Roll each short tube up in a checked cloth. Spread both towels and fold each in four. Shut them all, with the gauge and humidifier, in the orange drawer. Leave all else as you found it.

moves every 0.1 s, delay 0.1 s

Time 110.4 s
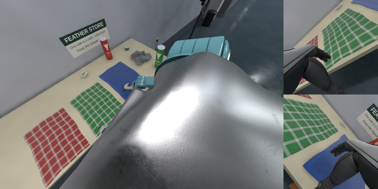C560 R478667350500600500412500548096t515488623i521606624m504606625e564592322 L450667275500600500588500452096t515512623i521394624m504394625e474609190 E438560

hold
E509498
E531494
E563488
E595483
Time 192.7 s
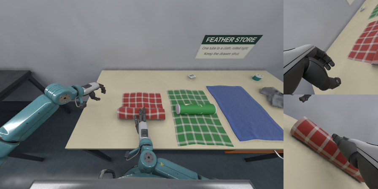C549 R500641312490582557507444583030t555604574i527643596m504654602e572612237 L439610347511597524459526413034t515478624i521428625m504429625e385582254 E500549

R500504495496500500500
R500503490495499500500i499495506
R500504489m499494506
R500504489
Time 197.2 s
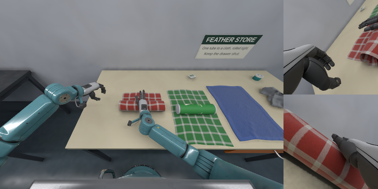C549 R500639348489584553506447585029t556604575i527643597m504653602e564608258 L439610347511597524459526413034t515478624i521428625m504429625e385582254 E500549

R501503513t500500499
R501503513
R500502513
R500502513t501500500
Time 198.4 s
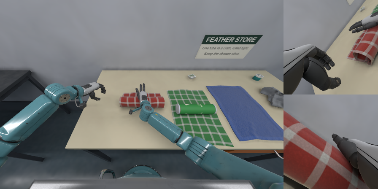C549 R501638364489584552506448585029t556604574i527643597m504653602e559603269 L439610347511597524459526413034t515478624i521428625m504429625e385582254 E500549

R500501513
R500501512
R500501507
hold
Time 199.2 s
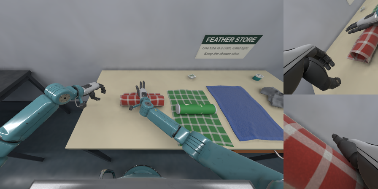C549 R501637370489584552506448585029t556604574i527643597m504653602e556600272 L439610347511597524459526413034t515478624i521428625m504429625e385582254 E500549

R500490494503501500500
R500493486
R500497476
R500499464
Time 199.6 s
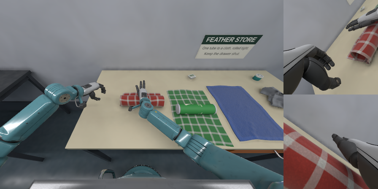C549 R501633366490583555507446584029t556604574i527643597m504653602e558602270 L439610347511597524459526413034t515478624i521428625m504429625e385582254 E500549

R500500455e516514472
R500499453e515512472
R500500457e512510473
R499502467
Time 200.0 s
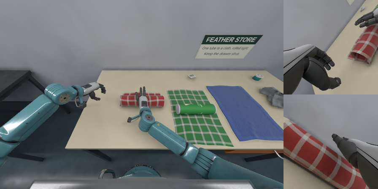C549 R501633347490583555507445583029t556604574i527643597m504653602e563608259 L438610347511597524459526413034t515478624i521428625m504429625e385582254 E500549

R500505477
R500507485
R500509491
R499509495
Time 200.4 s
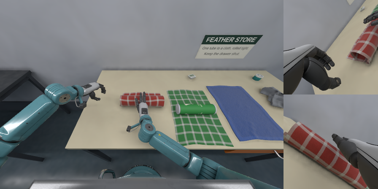C549 R501635338490583555507445583029t556604574i527643597m504653602e566610251 L439610347511597524459526413034t515478624i521428625m504429625e385582254 E500549

R500507497
R500504499
hold
hold
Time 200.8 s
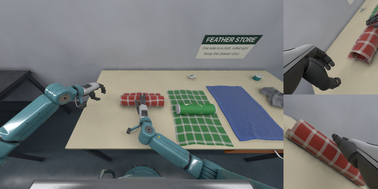C549 R501638337490583555507445584029t556604574i527643597m504653602e566611250 L439610347511597524459526413034t515478624i521428625m504429625e385582254 E500549

hold
R500501500
R500503500
R500504500
R500504500
hold
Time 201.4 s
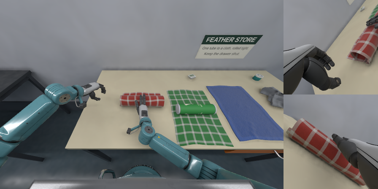C549 R501639337490583555507446584029t556604574i527643597m504653602e566611250 L439610347511597524459526413034t515478624i521428625m504429625e385582254 E500549

R500502500
R500502500
R500502500
R500502500
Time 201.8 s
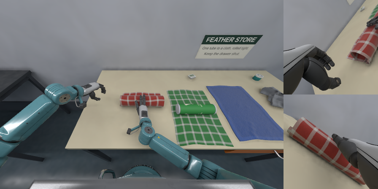C549 R501640337490583555507446584029t556604574i527643597m504653602e565611250 L439610347511597524459526413034t515478624i521428625m504429625e385582254 E500549

hold
hold
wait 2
R500502500
hold
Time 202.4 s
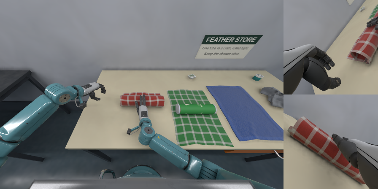C549 R501640337490583555507445583029t556604574i527644597m504653602e565611249 L439610347511597524459526413034t515478624i521428625m504429625e385582254 E500549

hold
R499501502m500500501
R500501506i500499501
R500501510
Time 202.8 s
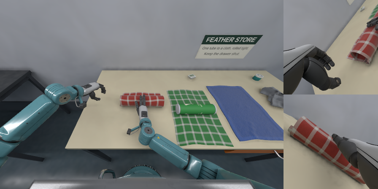C549 R501641337490583555507445583030t556604574i527644596m504654601e565611250 L439610347511597524459526413034t515478624i521428625m504429625e385582254 E500549

R500501511i500499502m500499500
R500500512
R500501513i500499501
R500501513i500500499
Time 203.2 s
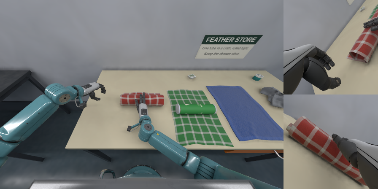C549 R501640342490583556507445583030t556604574i527644597m504655601e564610252 L439610347511597524459526413034t515478624i521428625m504429625e385582254 E500549

R500501513i500500499m500500499
R500501512
R500501512m500501498
R500501513m500501497
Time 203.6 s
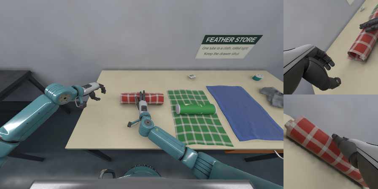C549 R501640347490583555507445583030t556604574i527643597m504654602e562609256 L439610347511597524459526413034t515478624i521428625m504429625e385582254 E500549

R500500513m500501497
R500500513m501501496
R500500513m501502495
R500499513m500501497
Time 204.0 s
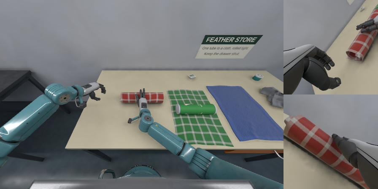C549 R501640353490583555507445583030t556604574i527643597m504654601e561608259 L439610347511597524459526413034t515478624i521428625m504429625e385582254 E500549

R501499513m500499501
R500500512m499497504
R500501512m500498504
R500500513
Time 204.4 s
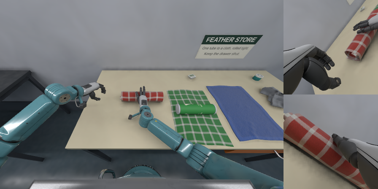C549 R501640358490583555507445584029t556604574i527643597m505654600e559606263 L439610347511597524459526413034t515478624i521428625m504429625e385582254 E500549

R500500512m500500501
R500501512
R500501513
R500501513m500500499
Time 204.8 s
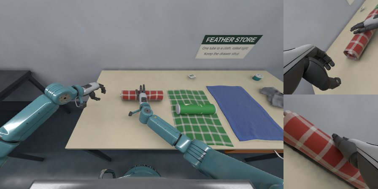C549 R501640363490583555508445583029t556604574i527643597m505653602e557604266 L439610347511597524459526413034t515478624i521428625m504429625e385582254 E500549

R500502513
R500502512t500499502
R501501512
R501502512
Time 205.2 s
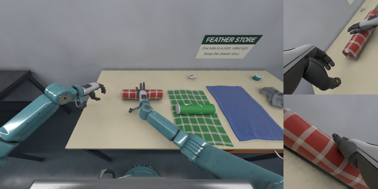C549 R500640369489583555508445583028t555604573i527643597m505653602e555602270 L439610347511597524459526413034t515478624i521428625m504429625e385582254 E500549

R501502513
R501502513
R501502513
R501502512
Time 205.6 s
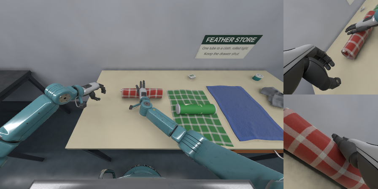C549 R500639374490583555508445583029t556604574i527643597m505653602e552599274 L439610347511597524459526413034t515478624i521428625m504429625e385582254 E500549

R501502512t499500501
R501502512
R501502513t500500501
R502502513t499500500
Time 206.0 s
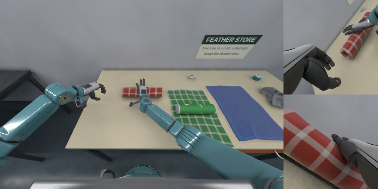C549 R500639379490583555507445583030t556604575i527643597m505653602e549596278 L439610347511597524459526413034t515478624i521428625m504429625e385582254 E500549

R502503512
R502503512500500499500t497501500
R502502512t498501500
R502502510t498501500
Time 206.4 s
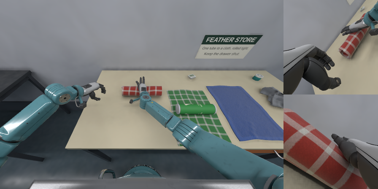C549 R500638385490583555507446584029t555604575i527643597m505653602e546591282 L439610347511597524459526413034t515478624i521428625m504429625e385582254 E500549

Rt501500499
hold
hold
R501500499t502499500
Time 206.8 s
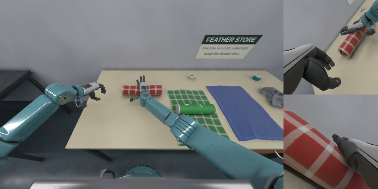C549 R501638387490583555507446584029t554605574i527643597m505653602e544588284 L439610347511597524459526413034t515478624i521428625m504429625e385582254 E500549

R500496499 L500500500
R500490498t502499500e512503501 L501500499
R501485496500500499500t501500500e518503503 L503500498t500502500i500499500m500498500
R504481491497500497500e525503503 L507501495498496501500
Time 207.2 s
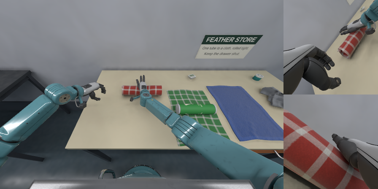C549 R501636387490583555507446584029t556604574i527643597m505653602e546589284 L439610346511597524459526413034t515478624i521428625m504429625e385582254 E500549

R507479484494499496500t499500500e529504501 L512502492497492501500t500503500i500497500m500497500
R512478474492499495500e534508496 L517503489496490501500
R516478464491499495500t499500500e536510492 L521504485496490501500t500503500i500497500m500498500
R519480459490499494500 L522505483496490501500
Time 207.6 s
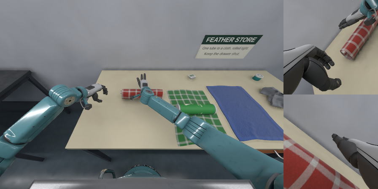C549 R504627380494587549504451587029t555604574i527643597m505653602e559592284 L443611343508598521467522408039t515480624i521426625m504426625e389586255 E500549

R520484458491499494500 L521504483497490501500t500502500i500498500m500498500
R520490460492500497500 L520504483497491501500
R520495461492501499500 L518504483498493501500t500502500
R520498461492501499500 L517505483498495501500m500499500
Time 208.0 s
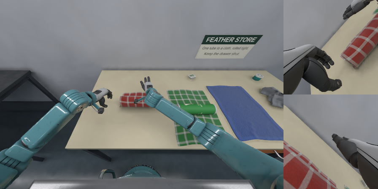C549 R512621362500593537500463593029t555604574i527643597m505653602e572596278 L452613336504598517481517403044t515482624i521423625m504423625e396593255 E500549

R520498460492500500500e525505485 L516506483498495500500i500499500m500499500
R521498460492500500500e526503485 L516506482498494500500
R522498459492501500500e524503483 L516506482498494500500t500501500i500498500m500499500
R522499457492501500500e523503481 L515506482498495500500m500499500
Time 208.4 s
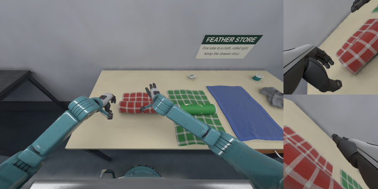C549 R521620344500596526499474596029t555604574i527643597m505653602e583598271 L459615328502599515489515402046t515484624i521423625m504422625e402598254 E500549

R521499457492501500500 L514506481498495501500t500502500m500499500
R520499461493501500500 L513506483498495501500m500499500
R518500466494501500500 L511505485498496500500
R514500473496501500500 L508504488498497500500
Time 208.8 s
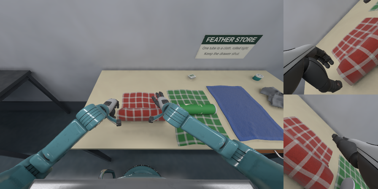C549 R529619325500599516499484599029t555604574i527643597m505653602e592599263 L465617321500599512497512401049t515485624i521421625m504421625e409602252 E500549

R510500481497501500500 L505503492499498500500
R505500491 L502502496
hold
L500500500
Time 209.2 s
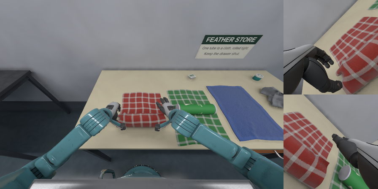C549 R534619316500599511500489599029t555604574i527643597m505653602e597599258 L467619317500599511500511401049t515486624i521421625m504421625e411604251 E500549

hold
hold
Rt505498501i500498502m500500501
R500500500t520479513i498490511m500493508
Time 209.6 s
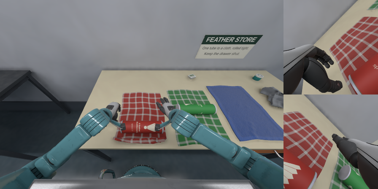C549 R534620316500599511500489599029t555604574i527643597m505653602e597599258 L467619317500599511500511401049t515486624i521421625m504421625e411604251 E500549

Rt520450532i496478520m500479517
Rt496423545i495470522m500465519
Rt452410538i497478514m500464514
Rt443431519i498483508m500475507
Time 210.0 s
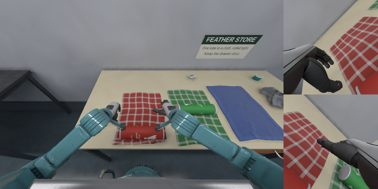C549 R534619316500599511500489599054t575558605i523622616m505632618e597599258 L467619317500599511500511401049t515486624i521421625m504421625e411604251 E500549

Rt462464504
Rt485483497
Rt491493498
hold
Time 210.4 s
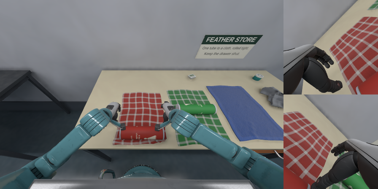C549 R534620316500599511500489599096t522492624i521606624m505607625e597599258 L467619317500599511500511401049t515486624i521421625m504421625e411604251 E500549

hold
B500499500
B500494500
B500484500
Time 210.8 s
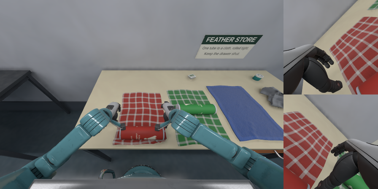C549 R534619316500599511500489599096t515488623i521606624m505607625e597599258 L467619317500599511500511401049t515486624i521421625m504421625e411604251 E500549

B500473500
B500463500
B500454500
L501500500 B499447500
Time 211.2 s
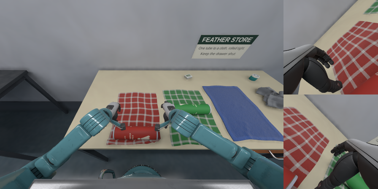C549 R534619316500599511500489599096t515488623i521606624m505607625e597599258 L468619317500599511499511401049t515486624i521421625m504421625e412604251 E500549

B499442500
B500438500
B500436500
B500436500
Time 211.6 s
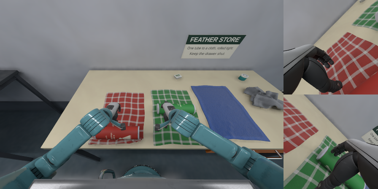C549 R534619316500599511500489599096t515488623i521606624m505607625e597599258 L468619317500599511500511401049t515486624i521421625m504421625e412604251 E500549

B499437500
B499440500
B500445500
B500452500
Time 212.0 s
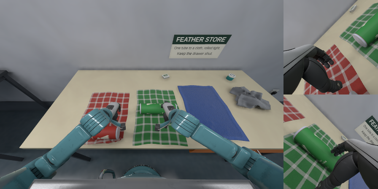C549 R534620316500599511500489599096t515488623i521606624m505607625e597599258 L467619317500599511500511401049t515486624i521421625m504421625e411604251 E500549

B500460500
B500468500
B500478499
B499489499
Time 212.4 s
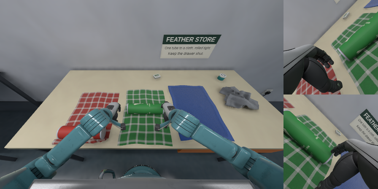C549 R534620316500599511500489599096t515488623i521606624m505607625e597599258 L467619317500599511500511401049t515486624i521421625m504421625e411604251 E500549

hold
hold
hold
hold
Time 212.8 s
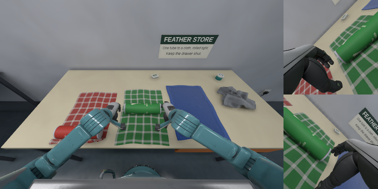C549 R534619316500599511500489599096t515488623i521606624m505607625e597599258 L468619317500599511500511401049t515486624i521421625m504421625e412604251 E500549

hold
hold
hold
hold
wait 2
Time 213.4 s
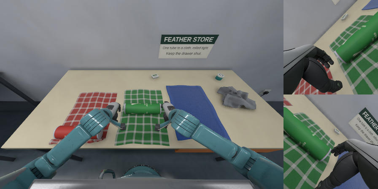C549 R534620316500599511500489599096t515488623i521606624m505607625e597599258 L467619317500599511500511401049t515486624i521421625m504421625e411604251 E500549

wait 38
R499500499t500502501i500498501m499497500 L493498498t501501500i500498500m500498500
R499500497t500506502i500494502 L486497496t501503500i500497500m500497500
R498500496499500500500t500504501i500494501m500495500 L478495493t500506500i500494500m500494500
R497501495t500505501i500493501m500495500 L473495491499500500500t500502500i500498500m500498500
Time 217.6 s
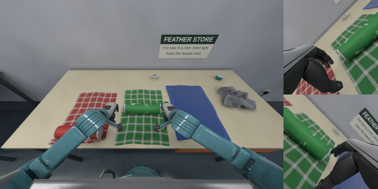C549 R534620316500599511500489599096t515491624i521602625m504604625e597599257 L464618315500599511500511401053t515487624i521419625m504419625e409603249 E500549

R497501495499500500500t500504500i500496500m500495500 L470495491t500506500i500494500m500494500
R497502494499500500500t500507500i500496500m500493500 L470496491t500502500i500498500m500498500
R497502494498500500500t500504500i500496500m500495500 L471497492t500507500i500493500m500493500
R497502494t500504500i500496500m500495500 L479499495t500507500i500494500m500494500
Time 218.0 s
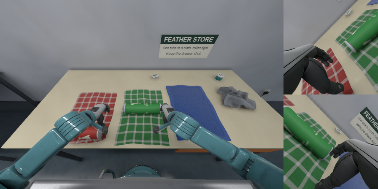C549 R532620313500600509500491600082t515498625i521595626m504597625e596600257 L451616312500600510499510400063t515492624i521414625m504414625e397598242 E500549

R498501496t500504500i500496500m500495500 L490500498
Rt500501500i500501500m501500500
Rt500508500i500496500m500497500
Rt500501500i500499500m500498500
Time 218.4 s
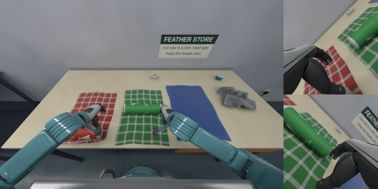C549 R532620312500600508500492600076t515502625i521592626m505593625e595601257 L447616311500600510499510400075t515498624i521408625m504408625e392594238 E500549

Rt500507500i500496500m500496500 Lt500499500
R499500500t500514500i500491500m500494500 L497501500499500500500t500502500i500497500m500497500
R499501499t500502500i500499500m500499500 L492501501498500500500t500499500i499500500m500501500
R498501498499500500500t500507500i500495500m500496500 L485501501498500500500t500504500i500496500m500496500
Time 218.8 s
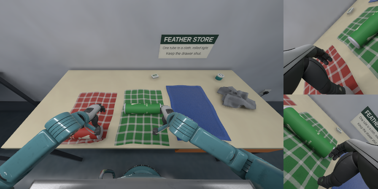C549 R531620312500600508500492600058t515513625i521585626m504587625e595601257 L446616311500600509500509400077t515499624i521407625m504407625e392594238 E500549

R497502497498500500500t500495500i500501500m500498500 L480501500497499500500t500501500i500499500m500501500
R497502497 L478501500497499500500t500505500i500495500m500495500e482481494
R497502496498499500500t500497500i500501500 L478501500497500500500t500502500i500499500m501500500e482480494
R497502496t500501500i500499500 L478501500497500500500t500505500i500496500m500494500
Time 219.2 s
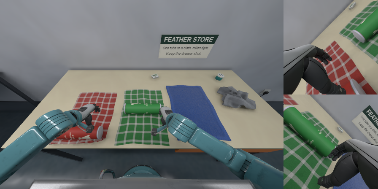C549 R531621311500600506500494600061t515509625i521585626m504586625e594601257 L438616311500600505500505400084t515503624i521403625m504404625e386588236 E500549

R497502496498500500500t500510499i500494500m500497500 L478502500496500500500t500502500i500499500m500499500
R497503496t500498500i500501500m500499500 L479502499t500504500i500496500m500494500
R498503496499500500500t500509499i500494499m500494499 L480502498498500501500t500502500i500498500m500499500
R499503496499500500500t500498500i500499500m500497500 L480503496t501503500i500496500m500495500
